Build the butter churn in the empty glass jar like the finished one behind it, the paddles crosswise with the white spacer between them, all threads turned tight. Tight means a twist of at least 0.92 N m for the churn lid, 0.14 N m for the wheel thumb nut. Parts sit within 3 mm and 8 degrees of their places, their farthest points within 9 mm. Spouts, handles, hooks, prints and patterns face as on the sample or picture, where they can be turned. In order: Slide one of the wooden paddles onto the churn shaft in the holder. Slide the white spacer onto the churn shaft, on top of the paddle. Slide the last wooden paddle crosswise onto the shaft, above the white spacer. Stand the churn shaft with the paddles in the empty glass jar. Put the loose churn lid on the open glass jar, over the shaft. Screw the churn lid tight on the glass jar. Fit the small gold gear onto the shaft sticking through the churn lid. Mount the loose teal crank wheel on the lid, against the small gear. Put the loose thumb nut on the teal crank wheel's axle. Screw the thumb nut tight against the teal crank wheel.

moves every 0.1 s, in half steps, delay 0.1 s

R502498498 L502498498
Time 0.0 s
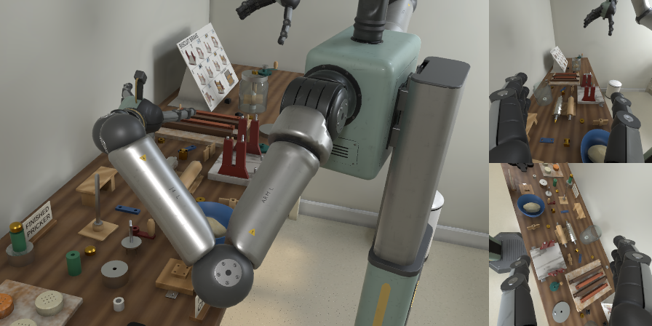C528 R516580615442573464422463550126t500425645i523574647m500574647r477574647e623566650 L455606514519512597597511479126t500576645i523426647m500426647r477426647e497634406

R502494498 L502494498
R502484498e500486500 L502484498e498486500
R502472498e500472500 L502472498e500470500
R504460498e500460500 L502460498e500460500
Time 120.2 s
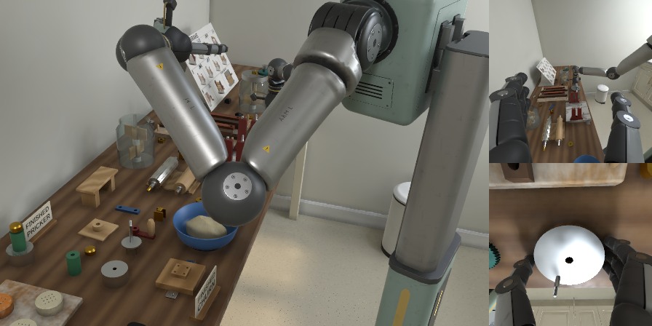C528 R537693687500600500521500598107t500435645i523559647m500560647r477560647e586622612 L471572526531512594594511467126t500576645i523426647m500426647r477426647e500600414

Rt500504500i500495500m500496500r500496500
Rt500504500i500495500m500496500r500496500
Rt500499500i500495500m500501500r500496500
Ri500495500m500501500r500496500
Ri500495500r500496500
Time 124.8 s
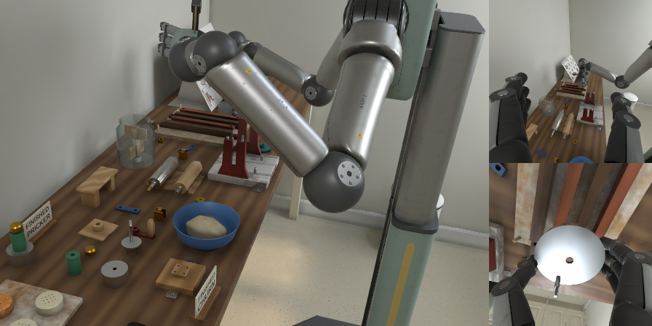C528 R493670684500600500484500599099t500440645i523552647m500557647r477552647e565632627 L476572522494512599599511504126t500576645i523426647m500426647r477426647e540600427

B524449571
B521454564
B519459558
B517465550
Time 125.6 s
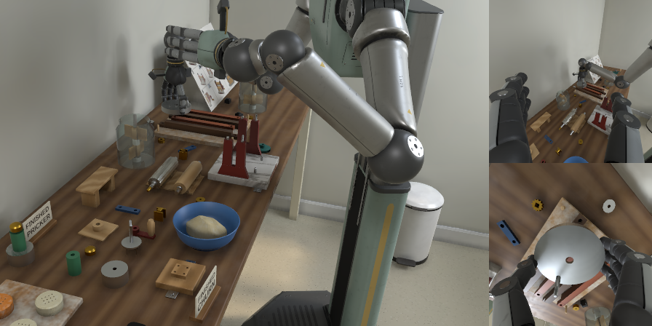C528 R445671681500600500453500588099t500440645i523552647m500557647r477552647e529632650 L479572522463512592593511536126t500576645i523426647m500426647r477426647e573600453

hold
hold
hold
hold
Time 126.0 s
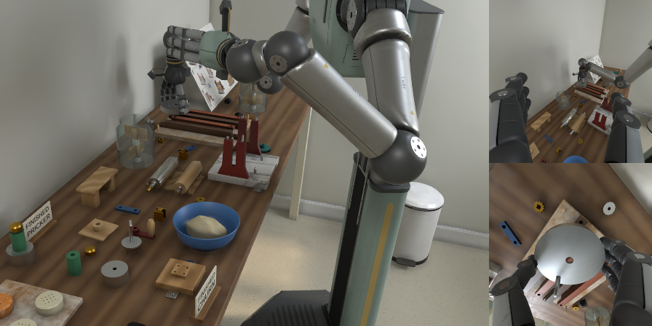C528 R445670680500600500453500588099t500440645i523552647m500557647r477552647e528632650 L480572520463512592593511536126t500576645i523426647m500426647r477426647e574600454

hold
hold
hold
hold
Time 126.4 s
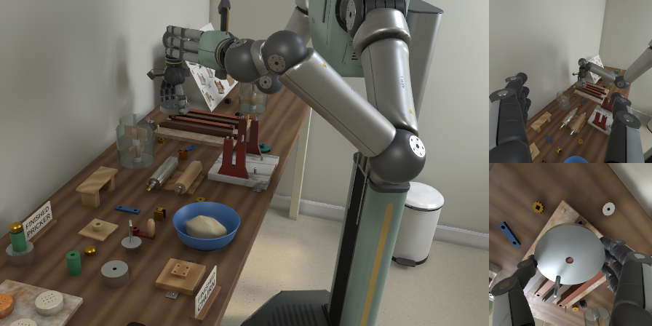C528 R445671680500600500453500588099t500440645i523552647m500557647r477552647e528632650 L480572521463512592593511536126t500576645i523426647m500426647r477426647e574600454

hold
R497478492505486511500
R490456483510470521500
R486440475513458527500
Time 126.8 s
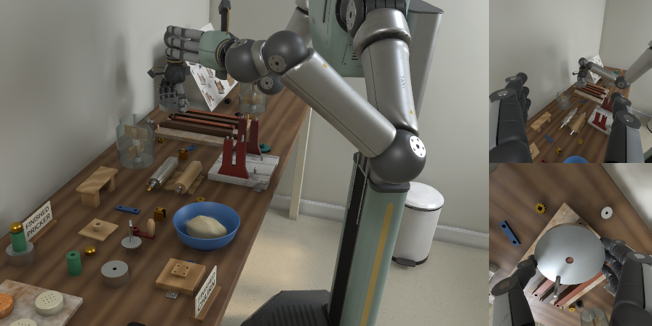C528 R444667679494600503447495584099t500440645i523552647m500557647r477552647e529633650 L480572521463512592593511536126t500576645i523426647m500426647r477426647e574600454

R487436473515452532500
R485434470517450534500
R487438473517450534500
R484444474515450534500
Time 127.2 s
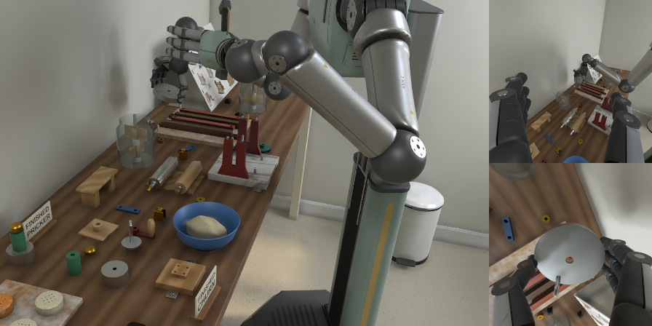C528 R440653672469595508425470558099t500440645i523552647m500557647r477552647e534635644 L480572521463512592593511536126t500576645i523426647m500426647r477426647e574600454

R482450474515450532500
R473450461520450524500
R465452446525450512500
R456470434526450500500
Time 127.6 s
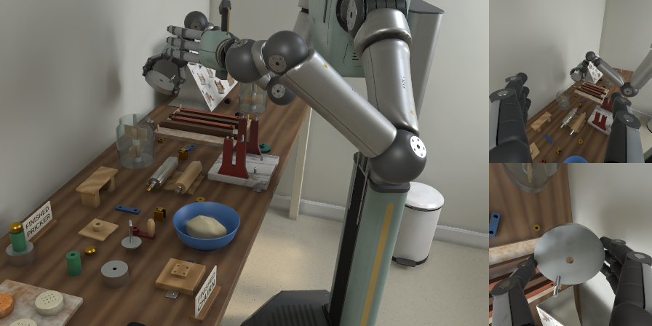C528 R434642664448585505417448521099t500440645i523552647m500557647r477552647e537635634 L480572521463512592593511536126t500576645i523426647m500426647r477426647e574600454

R451492427527450492500
R449504423527448487500
R452510429524452480500
R456510438515454469500
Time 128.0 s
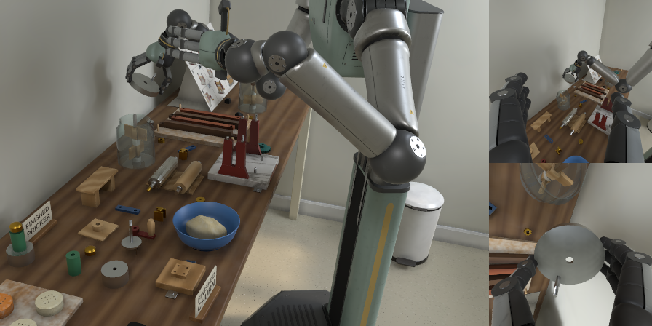C528 R423641647453588503414455477099t500440645i523552647m500557647r477552647e528632638 L480572521463512592593511536126t500576645i523426647m500426647r477426647e574600454

R460512450510456459500
R464514452506456454500
R466516455506460454500
R471514463506468462500
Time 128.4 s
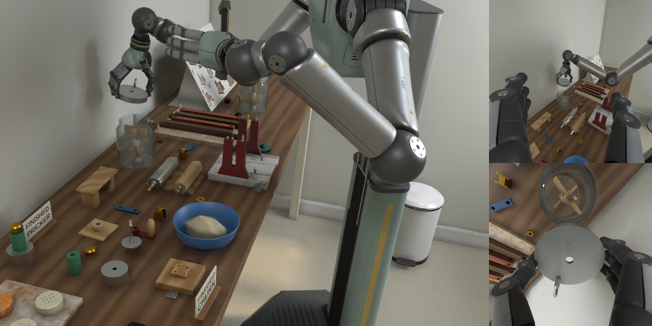C528 R414645635482598499418484445099t500440645i523552647m500557647r477552647e508620633 L480572520463512592593511536126t500576645i523426647m500426647r477426647e574600454

R478510474505474472500
R493504487501486484500
hold
hold
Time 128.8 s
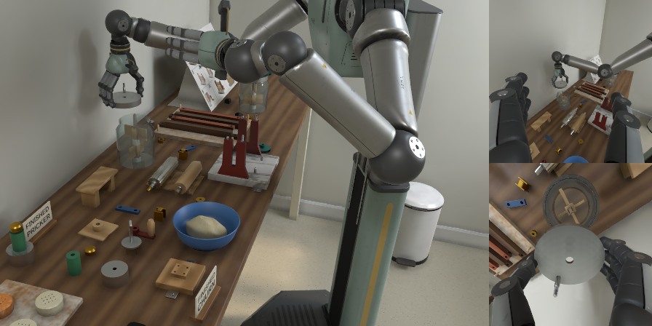C528 R410647629501600500426501432099t500440645i523552647m500557647r477552647e495608633 L480572521463512592593511536126t500576645i523426647m500426647r477426647e574600454

R504498502500500502500
R504500500
R511502487
R523502470
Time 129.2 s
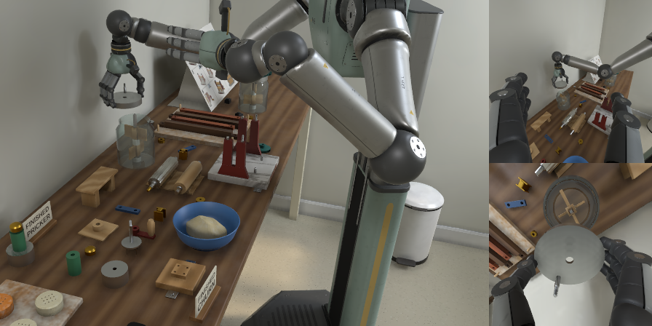C528 R411647629500600500426500433099t500440645i523552647m500557647r477552647e496608633 L480572521463512592593511536126t500576645i523426647m500426647r477426647e574600454

R536504457
R541506452
R536512455500500502500
R529518467
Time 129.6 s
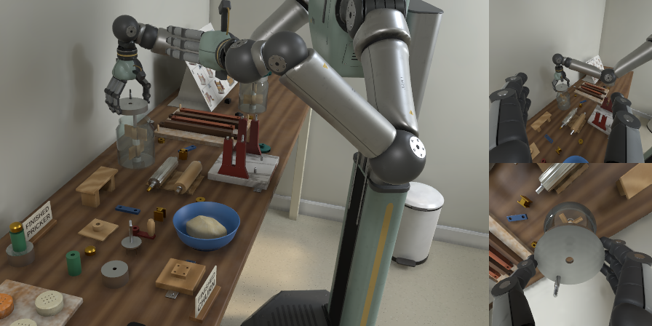C528 R417649620500600500426500433099t500440645i523552647m500557647r477552647e501613627 L480572521463512592593511536126t500576645i523426647m500426647r477426647e574600454

R515520485
R506518497
R502510502
hold
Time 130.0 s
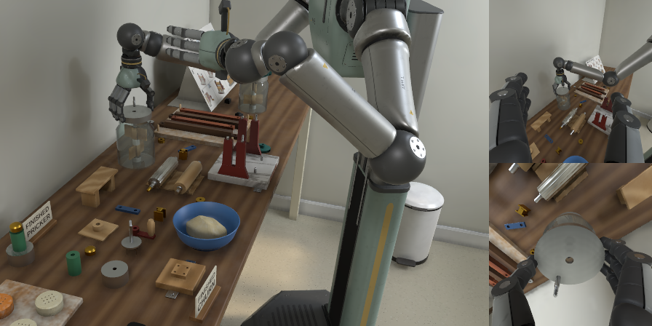C528 R420653615499600500426500433099t500440645i523552647m500557647r477552647e505616626 L480572521463512592593511536126t500576645i523426647m500426647r477426647e574600454

hold
hold
hold
R504504504
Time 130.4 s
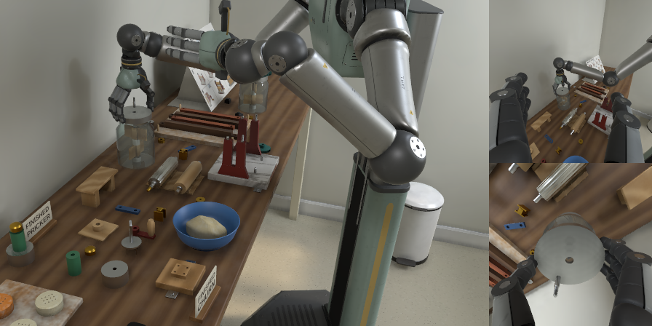C528 R420654615499600500426500433099t500440645i523552647m500557647r477552647e505616626 L480572521463512592593511536126t500576645i523426647m500426647r477426647e574600454

R504510504
R501510506500500498500
R499506506
R502502504
